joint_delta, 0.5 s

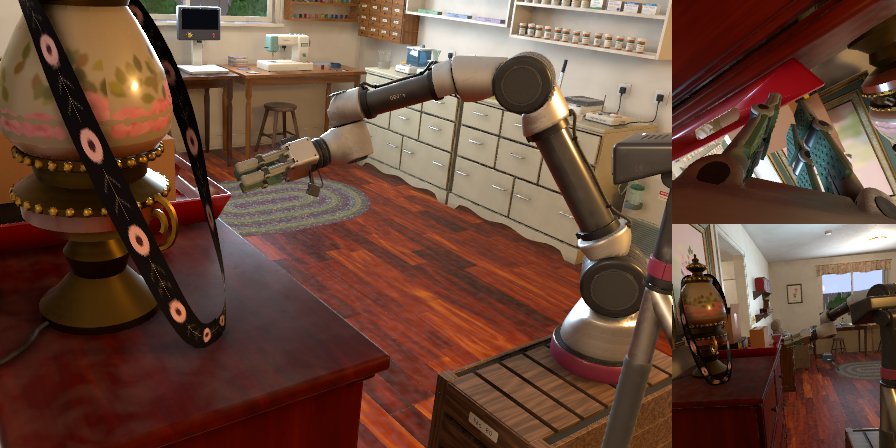R joints -35 28 84 92 48 -63, 753 486 1180, 10 97 -23, -68 23 70, 19. Camera -382 1047 1579, 76 -53 -36, -55 -83 6

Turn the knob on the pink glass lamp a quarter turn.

R492493509636566239500
